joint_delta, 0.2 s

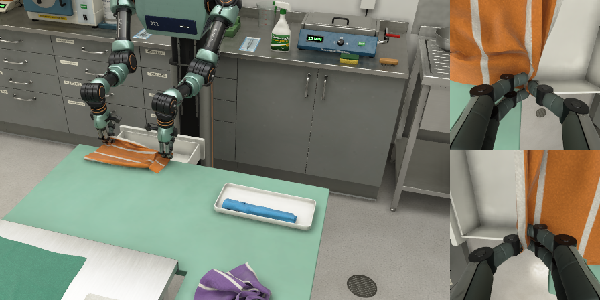R joints 34 -13 64 -6 -110 7, 538 -115 874, -21 6 -98, 98 0 -21, 0, tips 0 -3 144, 12 1 146, -12 3 148. L joints 37 -9 61 -4 -105 5, 573 147 875, -13 -5 -99, -99 0 13, 0, tips 0 12 145, 12 -4 146, -12 -1 147. Torso joints 780. Base. Camera 1964 764 1884, -81 -23 -55, -28 96 1

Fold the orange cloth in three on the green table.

R502501495502496504500t500524485i500481488m500477487 L503501494501496501500t500474485i500519490m500520488
